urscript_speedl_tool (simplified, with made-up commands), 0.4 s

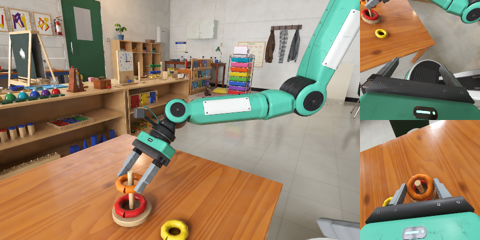R -115 300 449, -52 70 -49, -68 0 73, 72. L 242 179 217, -6 60 80, 93 -26 27, 110. Camera 931, 1 30 95, 100 -3 0

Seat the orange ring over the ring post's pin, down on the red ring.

right: speedl(in_tool([-0.068, 0.002, 0.068, 0.00, 0.00, 0.00]), a=5)
right: rq_move(119)
left: speedl(in_tool([0.000, 0.000, 0.000, 0.00, 0.00, 0.00]), a=5)
left: rq_move(0)
